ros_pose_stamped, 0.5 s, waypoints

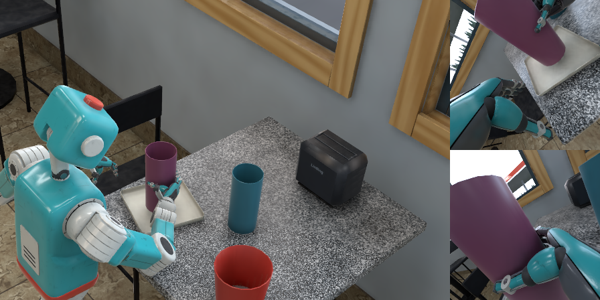R 422 130 141, 13 99 -4, 99 -13 4, 63, tips 13 -11 80, 13 78 78, 2 77 79, -9 76 77, -18 70 67. L 297 236 132, 0 0 -100, -100 0 0, 63, tips 10 8 81, 14 -69 82, 3 -70 83, -8 -70 80, -19 -69 68. Camera -496 -1028 1429, 56 55 -62, 74 -67 7
right_pose: {position: {x: 0.4215, y: 0.1296, z: 0.1412}, orientation: {x: -0.535, y: -0.485, z: -0.529, w: 0.445}}
right_gripper: {position: 0.0634}
right_thumb: {thumb_x: 0.0125, thumb_y: -0.0114, thumb_z: 0.0798}
right_index: {index_x: 0.0134, index_y: 0.0775, index_z: 0.0777}
right_middle: {middle_x: 0.0018, middle_y: 0.0768, middle_z: 0.0795}
right_ring: {ring_x: -0.0087, ring_y: 0.0761, ring_z: 0.0772}
right_little: {little_x: -0.0182, little_y: 0.0699, little_z: 0.0668}
left_pose: {position: {x: 0.2969, y: 0.2357, z: 0.1315}, orientation: {x: 0.707, y: -0.707, z: -0.001, w: 0.001}}
left_gripper: {position: 0.0634}
left_thumb: {thumb_x: 0.0099, thumb_y: 0.0076, thumb_z: 0.0813}
left_index: {index_x: 0.0139, index_y: -0.0694, index_z: 0.0821}
left_middle: {middle_x: 0.0027, middle_y: -0.0698, middle_z: 0.0827}
left_ring: {ring_x: -0.0083, ring_y: -0.0702, ring_z: 0.0802}
left_little: {little_x: -0.0186, little_y: -0.0687, little_z: 0.0676}

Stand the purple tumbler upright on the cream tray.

right_pose: {position: {x: 0.4217, y: 0.1301, z: 0.1177}, orientation: {x: -0.532, y: -0.487, z: -0.533, w: 0.443}}
right_thumb: {thumb_x: 0.0108, thumb_y: 0.0270, thumb_z: 0.0799}
right_index: {index_x: 0.0139, index_y: 0.0556, index_z: 0.0830}
right_middle: {middle_x: 0.0026, middle_y: 0.0636, middle_z: 0.0815}
right_ring: {ring_x: -0.0078, ring_y: 0.0662, ring_z: 0.0801}
right_little: {little_x: -0.0184, little_y: 0.0704, little_z: 0.0670}
left_pose: {position: {x: 0.2969, y: 0.2357, z: 0.1315}, orientation: {x: 0.707, y: -0.707, z: -0.001, w: 0.000}}
